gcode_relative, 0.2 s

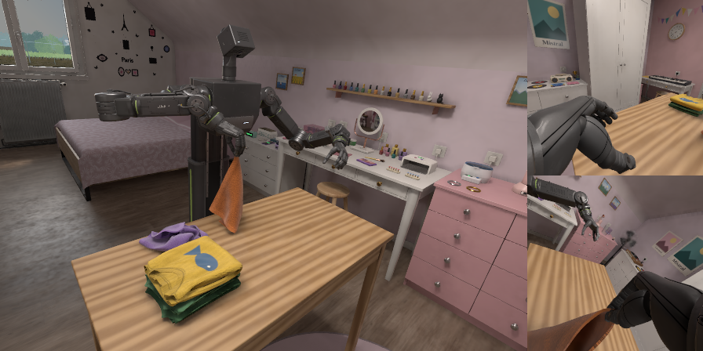R 412 -209 1089, 14 14 -98, 69 69 20, 0, tips 11 31 105, 14 42 105, 4 43 107, -10 38 102, -23 39 92. L 522 210 1011, -7 -71 -70, -95 26 -17, 60, tips 12 -3 105, 18 -75 106, 3 -75 105, -11 -76 102, -23 -75 92. Base. Camera 1151 -779 1387, -67 64 -37, 66 74 8

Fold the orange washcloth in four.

T1 G91 G1 X18.3 Y18.7 Z-20.8 A-1.2 B0.6 C0.2 S0.0
T2 G91 G1 X0.0 Y0.0 Z0.0 A0.0 B0.0 C0.0 S60.1
